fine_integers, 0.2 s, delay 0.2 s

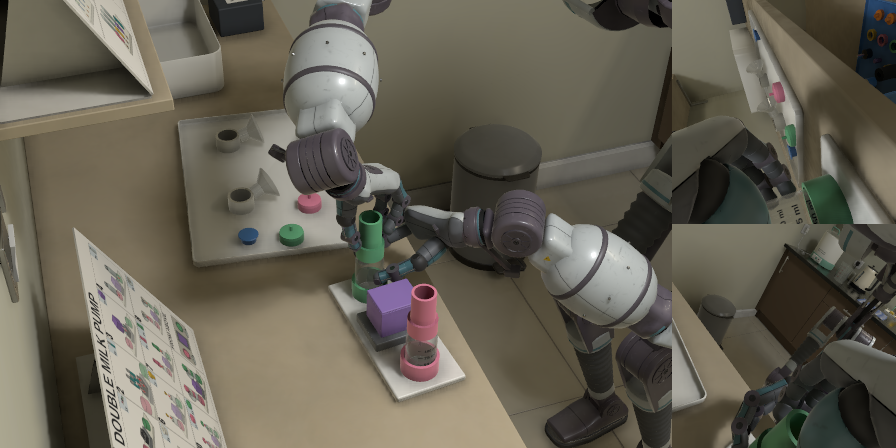R 699 -29 148, -3 -3 -100, -97 -25 4, 44, tips 22 26 153, 34 90 154, 9 90 154. L 689 -28 73, 92 -8 -37, 9 100 -1, 41, tips 21 -26 153, 34 -88 155, 9 -88 154. Base. Camera 1371 1058 1213, -38 -67 -64, -87 50 -1
69908,-2867,14781,24540,-18908,-120,4374,2156,2580,15296,3382,8993,15410,850,8997,15414,68863,-2811,7307,764,19512,-666,4125,2130,-2635,15315,3368,-8783,15463,922,-8817,15441,0,0,0

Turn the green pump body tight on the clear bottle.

69907,-2836,14787,24521,-18911,-95,3042,2170,3345,15296,3380,8162,15410,930,8587,15429,68880,-2796,7322,765,19497,-671,2641,2503,-6231,14219,3170,-6945,15048,781,-7166,14910,-8,7,0
